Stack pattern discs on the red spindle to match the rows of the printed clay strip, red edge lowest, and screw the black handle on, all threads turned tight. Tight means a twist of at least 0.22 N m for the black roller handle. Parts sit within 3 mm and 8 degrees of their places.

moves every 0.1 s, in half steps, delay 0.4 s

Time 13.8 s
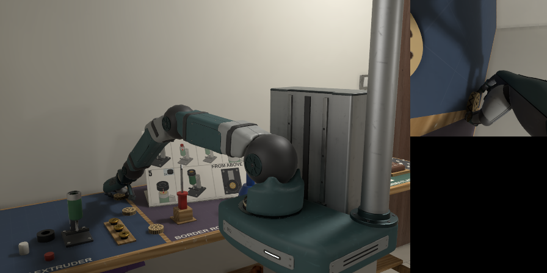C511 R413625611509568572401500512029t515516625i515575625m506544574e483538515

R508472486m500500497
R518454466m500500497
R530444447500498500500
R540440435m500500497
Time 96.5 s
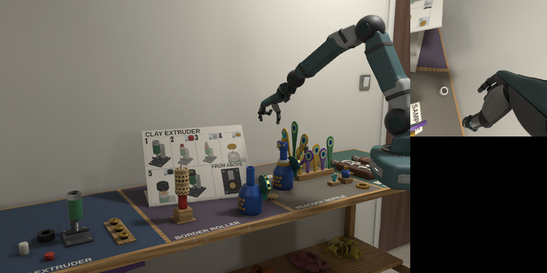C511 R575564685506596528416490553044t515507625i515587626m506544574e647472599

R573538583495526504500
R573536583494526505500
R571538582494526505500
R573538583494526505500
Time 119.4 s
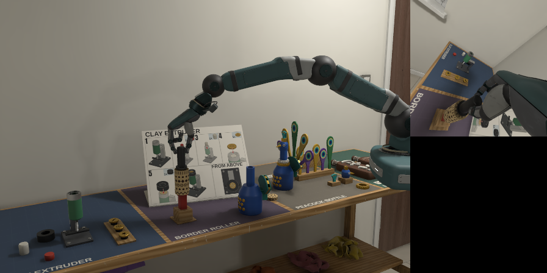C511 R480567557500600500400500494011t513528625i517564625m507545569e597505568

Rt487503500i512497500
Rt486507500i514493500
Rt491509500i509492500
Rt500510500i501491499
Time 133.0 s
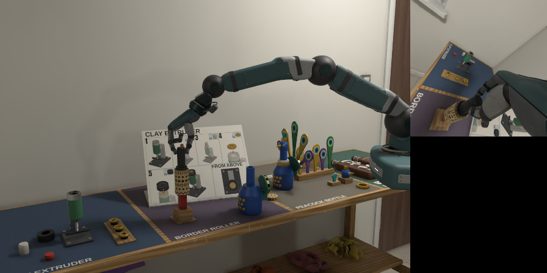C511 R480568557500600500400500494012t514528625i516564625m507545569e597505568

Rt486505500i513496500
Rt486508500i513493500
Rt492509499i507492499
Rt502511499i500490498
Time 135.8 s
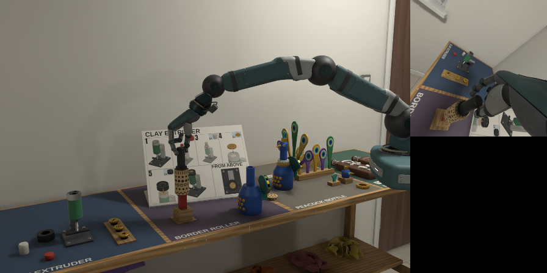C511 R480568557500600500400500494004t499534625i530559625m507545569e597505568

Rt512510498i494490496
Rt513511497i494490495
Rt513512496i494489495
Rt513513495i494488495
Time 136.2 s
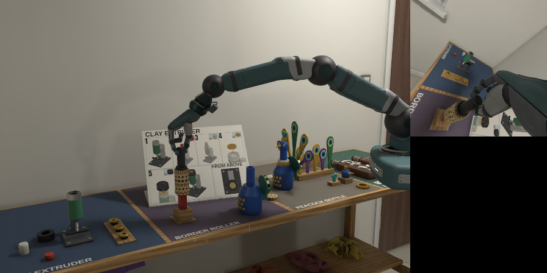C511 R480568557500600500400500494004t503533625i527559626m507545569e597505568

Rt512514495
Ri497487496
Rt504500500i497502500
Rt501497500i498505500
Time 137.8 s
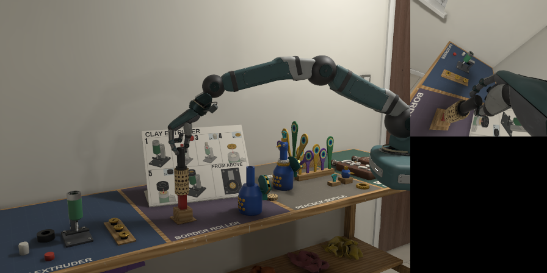C511 R480568557500600500400500494002t501535624i530559625m507545569e597505568

Rt513510497i494490495
Rt513511496i493489495
Rt513512496i494489495
Rt512514496i495488496
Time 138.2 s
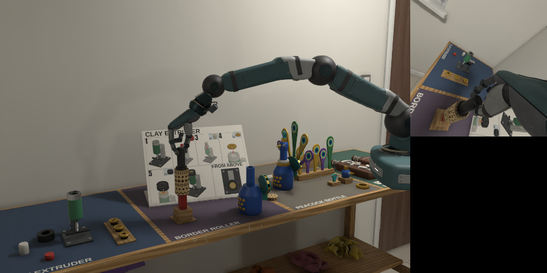C511 R480568557500600500400500494004t503533625i527560626m507545569e597505568

Rt511515496i497487496
Rt505500500i497501500
Rt502498500i498503500
Rt500496499i499505500
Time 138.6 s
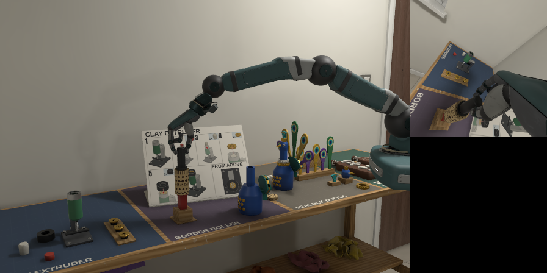C511 R480568557500600500400500494010t509529625i519563625m507545569e597505568

Rt499497499i502503499
Rt493499500i508501500
Rt487503500i513497500
Rt485507500i513493500
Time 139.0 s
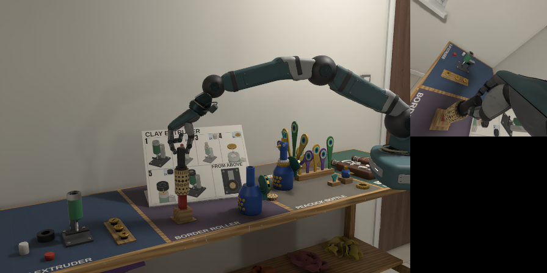C511 R480568557500600500400500494014t514526625i515567626m507545569e597505568

Rt490509500i508492500
Rt500510500i501491499
Rt509513499i495488497
Rt512514498i493486496
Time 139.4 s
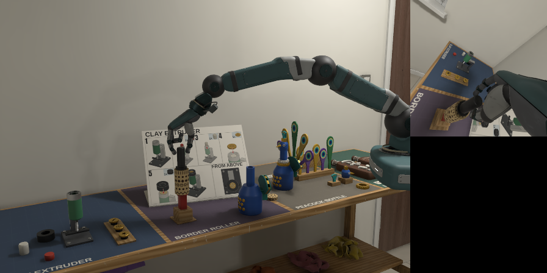C511 R480568557500600500400500494015t505526625i526567625m507545569e597505568

Rt512508499i494490497
hold
Rt512507498i494491496
Rt512509497i493491495
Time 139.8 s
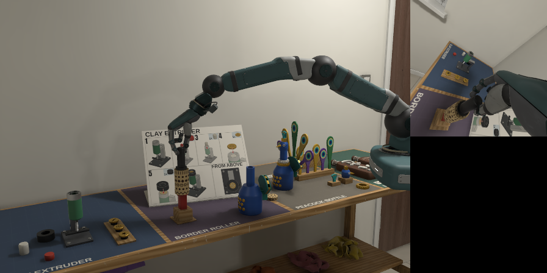C511 R480568557500600500400500494000t501536625i529558625m507545569e597505568

Rt513510496i493490495
Rt513512496i494489495
Rt512514496i495488496
Rt510515496i496488496
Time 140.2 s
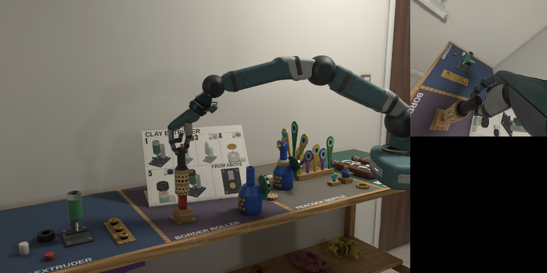C511 R480568557500600500400500494005t504532625i527560626m507545569e597505568

Rt509516495
Rt502500499i497502500
Rt501497499i499505500
Rt499497499i500505500
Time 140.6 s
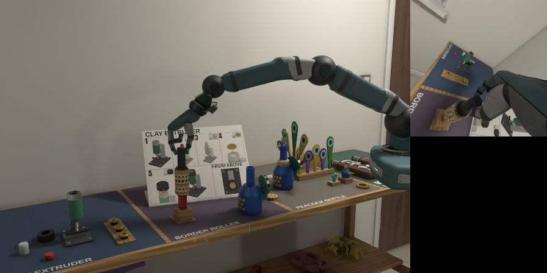C511 R480568557500600500400500494011t512528625i519563625m507545569e597505568

Rt495498500i505503500
Rt489501500i511499500
Rt486506500i514495500
Rt487508500i511493500
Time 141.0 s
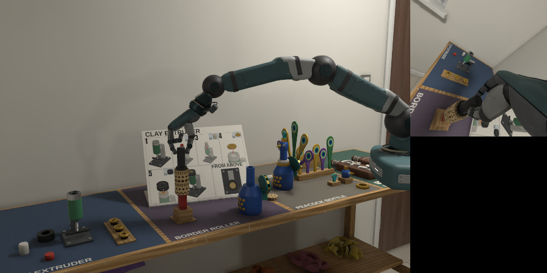C511 R480568557500600500400500494015t515526624i515567625m507545569e597505568

Rt496509500i504491499
Rt505512500i496488498
Rt511514498i493486496
Rt513509499i494490497
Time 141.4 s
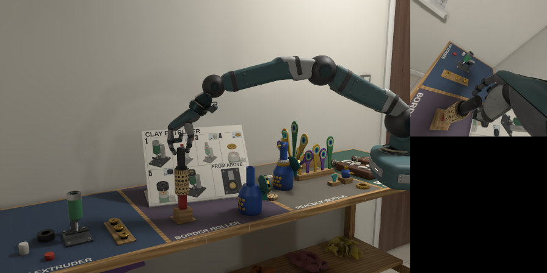C511 R480568557500600500400500494013t502528624i528566626m507545569e597505568

hold
Ri494490496
Rt512509498i493490496
Rt513510497i493490495
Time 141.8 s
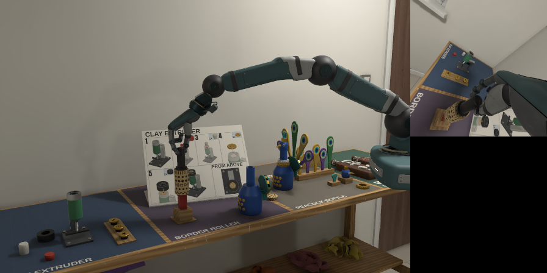C511 R480568557500600500400500494001t501535624i529558625m507545569e597505568

Rt513511496i493489495
R500502503t513513495
Ri496488496
Rt510515496i497487496
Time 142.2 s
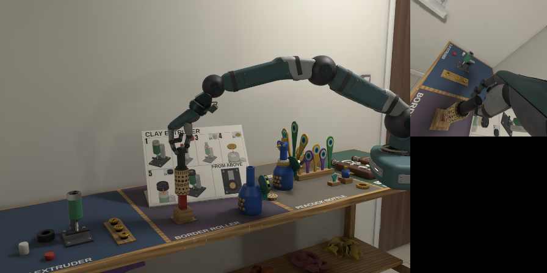C511 R480568557500600500400500494006t504532625i525561626m507545569e597505568

Rt503500500i496502500
Rt502498500i498504500
Rt501496500i500505500
Rt498497500i503503500
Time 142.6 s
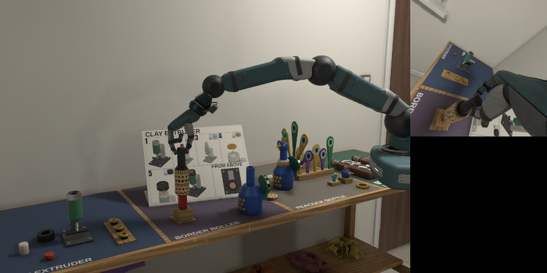C511 R480568557500600500400500494011t512528625i518563625m507545569e597505568

Rt491500500i508500500
Rt486504500i513496500
Rt486508500i513493500
Rt493509499i508492499
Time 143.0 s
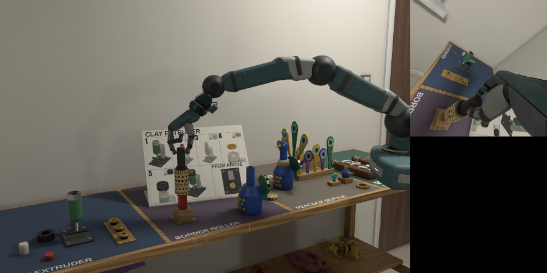C511 R480568557500600500400500494017t515525625i515568625m507545569e597505568

Rt502511499i499490498
Rt509513498i493487496
Rt511513498i493487496
Rt512508499i494490497
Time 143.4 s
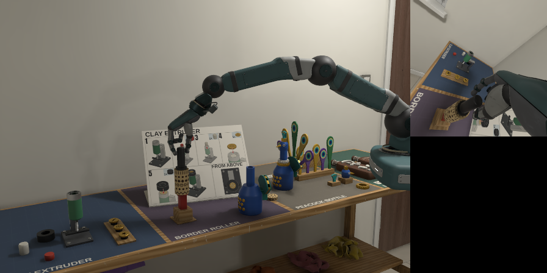C511 R480568558500600500400500494011t499529625i530564626m507545569e597505568

hold
Rt513508498i494490496
Rt513509497i494490495
Ri493490495
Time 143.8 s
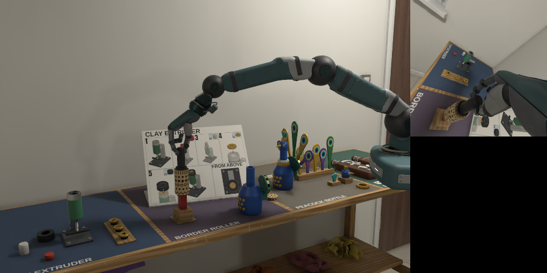C511 R480568557500600500400500494001t501536624i528559625m507545569e597505568

Rt513512496
Rt512514496i495488496
Rt511515496i496487496
hold
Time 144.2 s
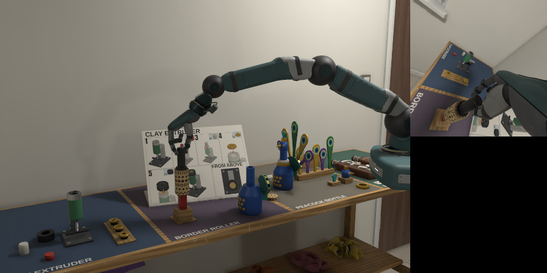C511 R480568557500600500400500494007t505531624i524561625m507545569e597505568

Rt503498499i498502500
Rt501496499i500505500
Rt499496499i501505500
Rt494498500i506502500
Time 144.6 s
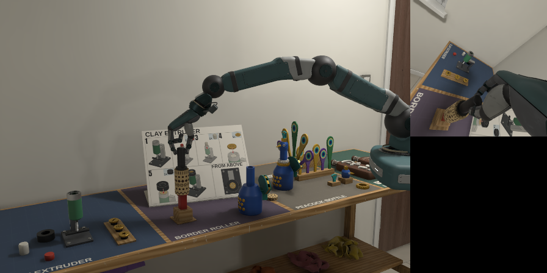C511 R480568557500600500400500494011t513528625i516564625m507545569e597505568

R500500500t487502500i511498500
Rt485507500i514494500
Rt489509500i510492500
Rt498510500i503491499
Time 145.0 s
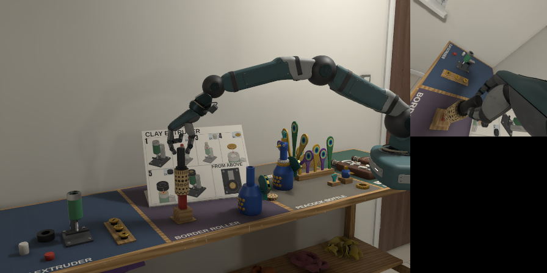C511 R480568557500600500400500494017t514525624i516569625m507545569e597505568

Rt507512499i496488497
Rt511514498i492486496
Rt512508500i493490497
Rt512507499
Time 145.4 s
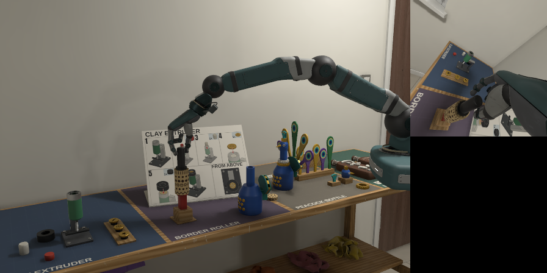C511 R480568557500600500400500494008t498531624i531562626m507545569e597506568

Rt513508499i495490496
Rt513509497i495490495
Rt513511497i494490495
Rt513512496i493489495
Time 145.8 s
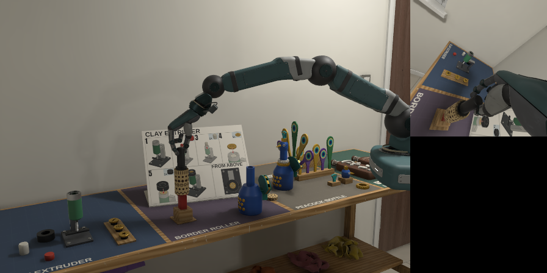C511 R480568557500600500400500494003t502534625i527559626m507545569e597506568

Rt513513496i494488496
Ri496487496
Rt510515496i498487496
Rt503500500i497501500
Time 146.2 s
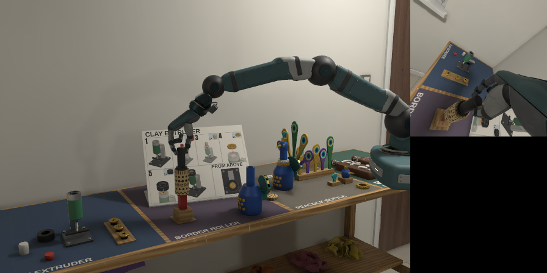C511 R480568557500600500400500494008t506530625i523562625m507545569e597506568

Rt501497499i498504499
Rt500496499i499505499
Rt496497500i503503500
Rt490500500i509500500
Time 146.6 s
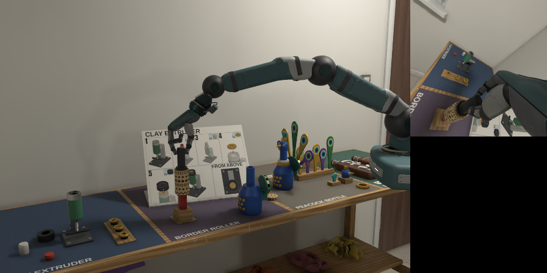C511 R480568557500600500400500494011t514528625i516564626m507545569e597506568

Rt486505500i514495500
Rt487508500i513493500
Rt494509500i506492500
Rt504512499i498489498
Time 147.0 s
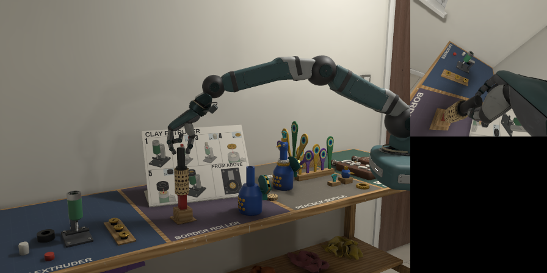C511 R480568557500600500400500494018t512524624i517569625m507545569e597505568

Rt510514498i493486496
Rt512509499
Rt511507499i494490497
Rt512507499i494491497
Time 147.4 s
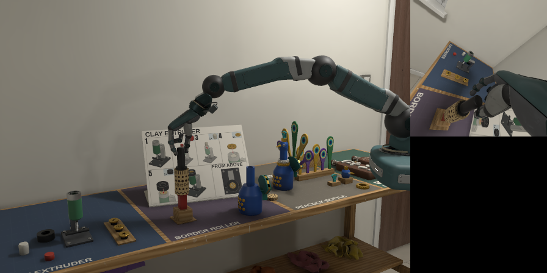C511 R480568557500600500400500494006t499532625i531561625m507545569e597506568

Rt512508498i494491496
Rt512509497i494490495
Rt512511496i493489495
Rt512512496
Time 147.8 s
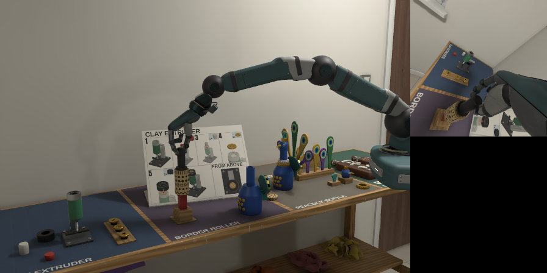C511 R480568557500600500400500494003t503535624i528559625m507545569e597506568

Rt512514496i495488496
Ri497488496
Rt504501499i496502500
Rt502498499i498504500
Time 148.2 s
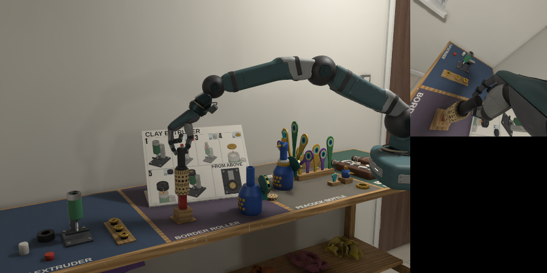C511 R480568557500600500400500494009t508529624i521562625m507545569e597506568

Rt501496499i499505500
Rt499497500i502503500
Rt493499500i508501500
Rt487504500i513497500
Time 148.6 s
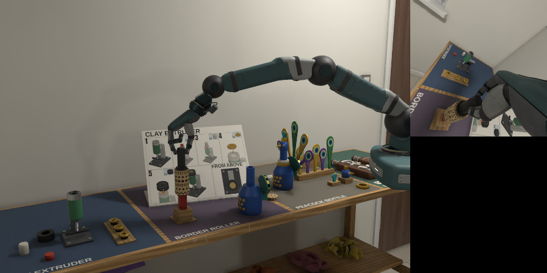C511 R480568557500600500400500494013t514527625i515565625m507545569e597506568

Rt485507500i513493500
Rt490508500i508492500
Rt500510500i501491499
Rt509513499i495488497
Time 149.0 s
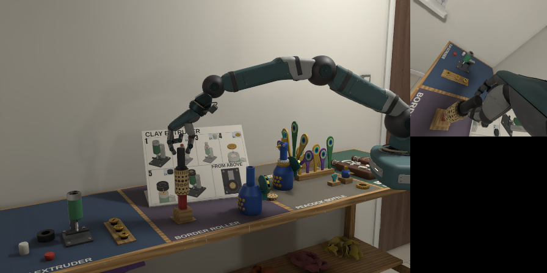C511 R480568557500600500400500494017t510524624i520568625m507545569e597505568

Rt512514498i493486495
Rt512508500i494490497
Rt512507499i494490496
Ri493490496
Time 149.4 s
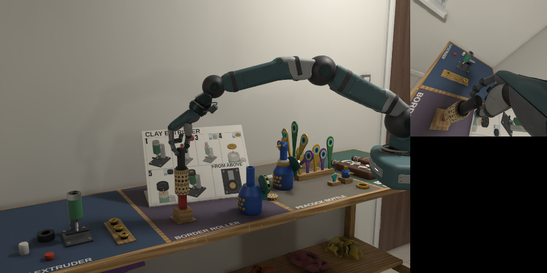C511 R480568557500600500400500494003t500534624i530559625m507545569e597506568

Rt512509497i493490495
Rt512511496i493490495
Rt513512496i494489495
R502500501500500500500t512513496i495488496
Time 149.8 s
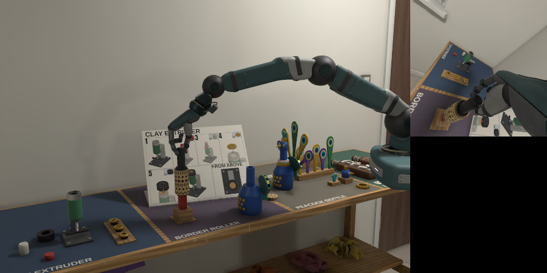C511 R480568557500600500400500494004t503533625i528560625m507545569e597505568

Rt511514496i496487496
Ri498487496
Rt503499500i498502500
Rt501496499i499505500
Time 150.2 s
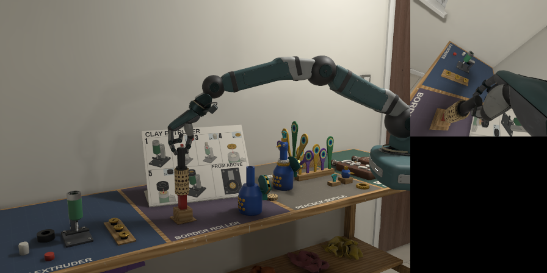C511 R480568557500600500400500494010t509529625i520563625m507545569e597506568

Ri500505500
Rt496498500i505502500
Rt489501500i511498500
Rt485506500i514494500
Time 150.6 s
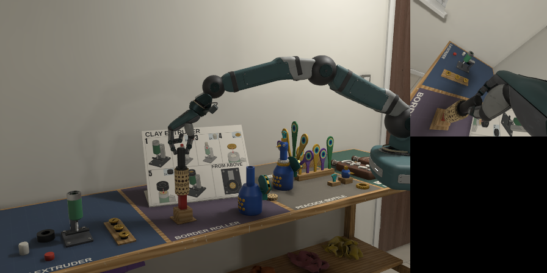C511 R480568557500600500400500494013t514527625i515566625m507545569e597505568

Rt487507500i512493500
Rt496509500i504492499
Rt505512499i496489497
Rt511514498i492486496
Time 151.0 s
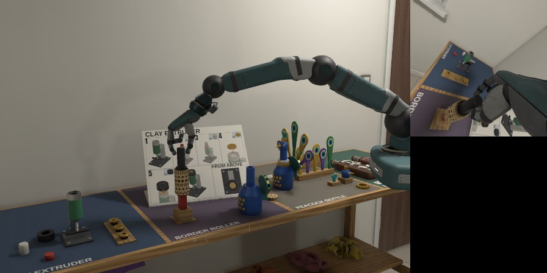C511 R480568557500600500400500494016t507525624i523568626m507545569e597505568

Rt512509499i494490497
hold
Rt512508499i494490496
Rt512509498
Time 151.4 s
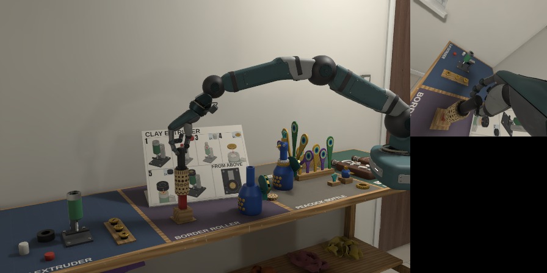C511 R480568557500600500400500494002t501535624i529559625m507545569e597505568

Rt512510497i493490496
Rt513511496i494489495
Rt513512496i494488495
Rt512514496i496488496
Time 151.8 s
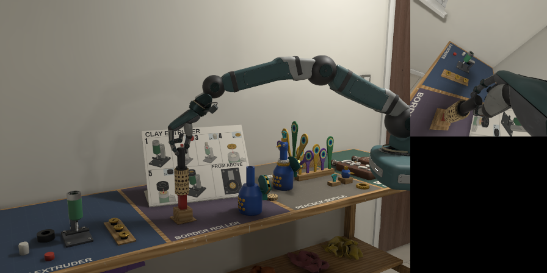C511 R480568557500600500400500494005t503533625i526560625m507545569e597505568

Ri497487496
Rt504500500i497501500
Rt502497500i498504500
Rt501496499i499505500
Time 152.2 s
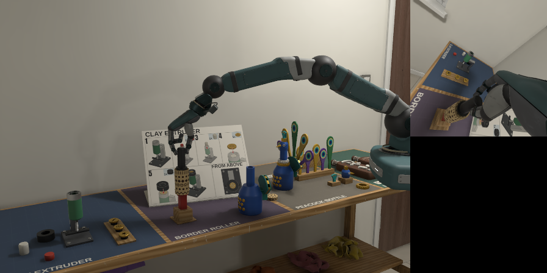C511 R480568557500600500400500494011t510529625i519563625m507545569e597505568

Rt498497499i503503499
Rt491500500i508500500
Rt486504500i513496500
Rt486508500i513493500
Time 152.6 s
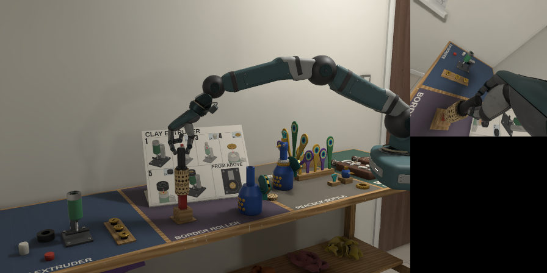C511 R480568557500600500400500494015t514526625i515567626m507545569e597505568

Rt493509500i508492500
Rt502511499i500490498
Rt509513499i493487497
Rt511513498i492487496
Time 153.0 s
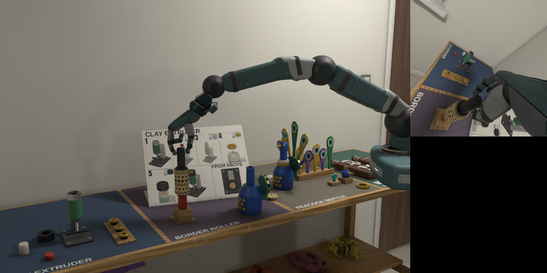C511 R480568557500600500400500494014t503526625i526566626m507545569e597505568

Rt512508500i494490497
Rt513508499i495490496
R499500502t513508498i494490496
Ri493490495
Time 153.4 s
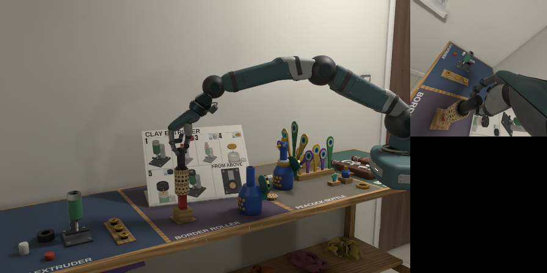C511 R480568557500600500400500494001t501535624i529559625m507545569e597505568

Rt513511496i493489495
Rt513512496i494489495
Rt512514496i495488496
Rt511515496
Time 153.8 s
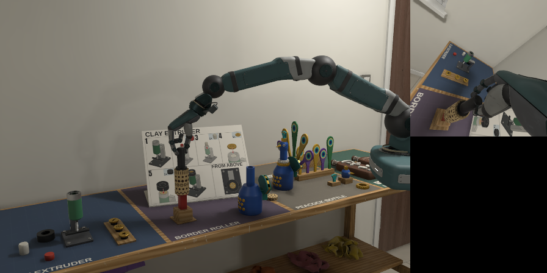C511 R480568557500600500400500494006t504532625i526561626m507545569e597505568

Rt509516495
Rt502499499i498502499
Rt501496499i499505499
Rt499496500i501504500
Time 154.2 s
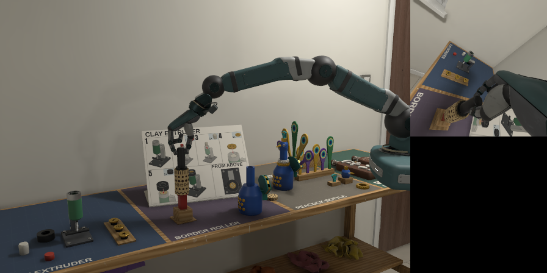C511 R480568557500600500400500494011t512528625i517564626m507545569e596506568

Rt494498500i506502500
Rt487502500i511498500
Rt485507500i514494500
Rt489508500i510492500
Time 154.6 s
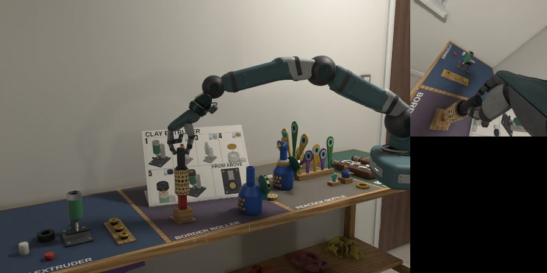C511 R480568557500600500400500494015t515526624i515568625m507545569e596506568

Rt498510499i502491499
Rt507512499i495488498
Rt511514498i493486496
Rt512508500i494490497
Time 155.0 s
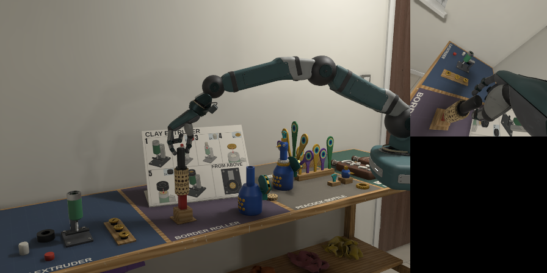C511 R480568557500600500400500494012t501528625i529565625m507545569e597506568

Rt512508499
Ri494490496
Rt513509498i494490496
Rt513510497i493490495
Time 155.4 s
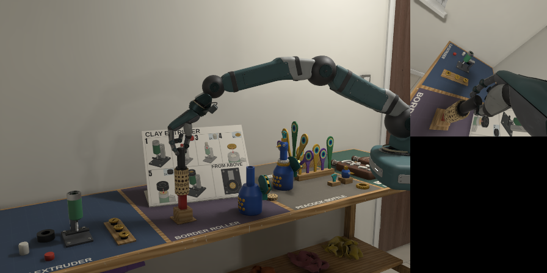C511 R480568557500600500400500494002t501535624i529559625m507545569e596506568

Rt513511496i493489495
Rt513513496i494488495
Rt513514496i496488496
Ri498487496
